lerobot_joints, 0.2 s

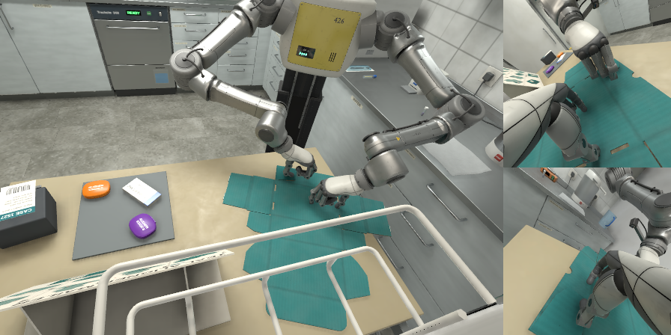R joints 56 43 -74 113 73 -40 -17, 532 12 20, 7 14 -99, -3 99 14, 18, tips 16 26 122, 18 73 123, 7 47 80, -11 43 72. L joints 57 47 -66 98 90 -51 -32, 624 105 17, 0 0 -100, -11 99 0, 46, tips 12 -8 133, 16 -94 134, 7 -47 81, -11 -43 71. Torso joints 808. Base. Camera 1181 -131 686, -70 -3 -72, -16 98 12
{"right_j1.pos": 55.7, "right_j2.pos": 43.3, "right_j3.pos": -73.5, "right_j4.pos": 113.2, "right_j5.pos": 72.7, "right_j6.pos": -39.6, "right_j7.pos": -17.1, "right_grip.pos": 18, "right_thumb_x.pos": 15.6, "right_thumb_y.pos": 25.8, "right_thumb_z.pos": 122.3, "right_index_x.pos": 17.8, "right_index_y.pos": 73.4, "right_index_z.pos": 123.2, "right_middle_x.pos": 6.6, "right_middle_y.pos": 47.1, "right_middle_z.pos": 80.1, "right_ring_x.pos": -10.7, "right_ring_y.pos": 43.2, "right_ring_z.pos": 71.7, "left_j1.pos": 57.0, "left_j2.pos": 47.4, "left_j3.pos": -66.0, "left_j4.pos": 98.1, "left_j5.pos": 89.7, "left_j6.pos": -50.9, "left_j7.pos": -31.6, "left_grip.pos": 44, "left_thumb_x.pos": 11.7, "left_thumb_y.pos": -8.2, "left_thumb_z.pos": 133.1, "left_index_x.pos": 16.2, "left_index_y.pos": -93.6, "left_index_z.pos": 134.3, "left_middle_x.pos": 6.5, "left_middle_y.pos": -47.2, "left_middle_z.pos": 80.5, "left_ring_x.pos": -10.6, "left_ring_y.pos": -43.5, "left_ring_z.pos": 71.5, "t1.pos": 808.2, "forward.pos": 0.0, "left.pos": 0.0, "turn_left.pos": 0.0}

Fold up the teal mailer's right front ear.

{"right_j1.pos": 56.8, "right_j2.pos": 45.5, "right_j3.pos": -72.6, "right_j4.pos": 113.8, "right_j5.pos": 76.4, "right_j6.pos": -39.9, "right_j7.pos": -19.3, "right_grip.pos": 17, "right_thumb_x.pos": 15.6, "right_thumb_y.pos": 26.9, "right_thumb_z.pos": 122.3, "right_index_x.pos": 17.5, "right_index_y.pos": 72.8, "right_index_z.pos": 123.5, "right_middle_x.pos": 6.6, "right_middle_y.pos": 47.1, "right_middle_z.pos": 80.0, "right_ring_x.pos": -11.5, "right_ring_y.pos": 43.2, "right_ring_z.pos": 71.3, "left_j1.pos": 56.1, "left_j2.pos": 46.6, "left_j3.pos": -66.4, "left_j4.pos": 96.7, "left_j5.pos": 89.7, "left_j6.pos": -50.2, "left_j7.pos": -32.7, "left_grip.pos": 41, "left_thumb_x.pos": 12.9, "left_thumb_y.pos": -13.9, "left_thumb_z.pos": 133.6, "left_index_x.pos": 14.9, "left_index_y.pos": -97.6, "left_index_z.pos": 134.2, "left_middle_x.pos": 6.5, "left_middle_y.pos": -46.4, "left_middle_z.pos": 80.0, "left_ring_x.pos": -10.6, "left_ring_y.pos": -43.3, "left_ring_z.pos": 72.1, "t1.pos": 807.2, "forward.pos": 0.0, "left.pos": 0.1, "turn_left.pos": 0.0}
